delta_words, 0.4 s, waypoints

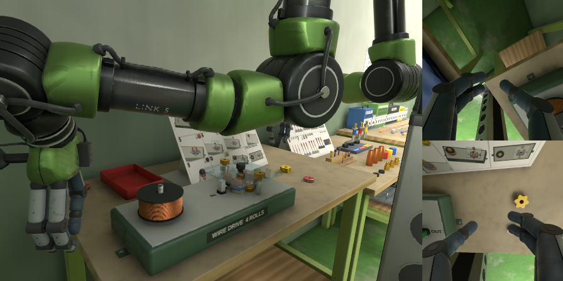R 243 215 912, -1 100 -1, 69 1 73, 48, tips 0 -33 145, 12 32 147, -12 32 147. L -198 223 332, 0 100 0, -8 0 100, 22, tips 0 20 146, 12 -19 146, -12 -20 147. Base. Camera 360, 1 24 97, 100 -3 0

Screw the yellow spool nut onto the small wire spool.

R right 45 down 12 away 51 cw 15 close 1t500500500i500500500m500500500 L right 0 cw 1 close 1t500500500i500500500m500500500 B500500500
